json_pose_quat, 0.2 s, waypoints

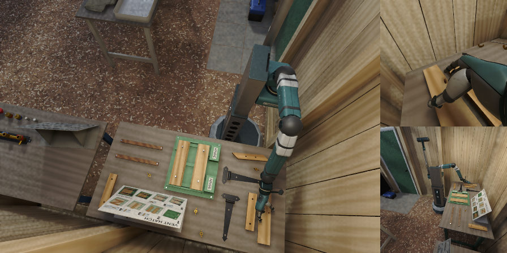R 151 -721 897, 58 -52 -63, -67 -75 0, 58, tips 15 -3 125, 15 97 125, 6 44 74. Base. Camera -276 -801 2198, -10 37 -92, 97 24 -1
{"arm": {"position": [0.151, -0.721, 0.897], "rotation": [0.153, 0.842, -0.322, 0.404], "gripper": 0.058, "thumb": [0.015, -0.003, 0.125], "index": [0.015, 0.097, 0.125], "middle": [0.006, 0.044, 0.074]}, "base": [0.000, 0.000, 0.000]}

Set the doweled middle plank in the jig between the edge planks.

{"arm": {"position": [0.151, -0.721, 0.882], "rotation": [0.153, 0.842, -0.321, 0.405], "gripper": 0.059, "thumb": [0.015, -0.003, 0.124]}}
